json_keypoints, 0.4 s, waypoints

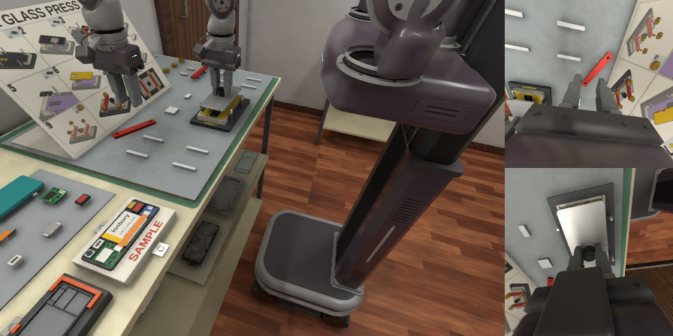R 411 8 921, 1 0 -100, -100 0 -1, 25. L 574 190 949, -1 0 -100, 100 0 -1, 30. Base. Camera 141 636 1253, 18 -71 -68, -95 -30 6
{"right": {"points": [410.1, 8.4, 1041.1, 433.1, 8.3, 921.2, 388.4, 8.3, 921.0]}, "left": {"points": [575.3, 190.5, 1068.8, 599.6, 190.0, 948.6, 549.3, 190.0, 949.0]}, "base": [0.0, 0.0, 0.000]}

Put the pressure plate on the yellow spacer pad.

{"right": {"points": [410.1, 8.3, 1016.8, 421.0, 8.5, 896.9, 401.0, 8.6, 896.8]}, "left": {"points": [575.2, 190.6, 1068.8, 599.2, 190.1, 948.6, 549.4, 190.1, 949.0]}, "base": [-0.2, -0.1, 0.000]}
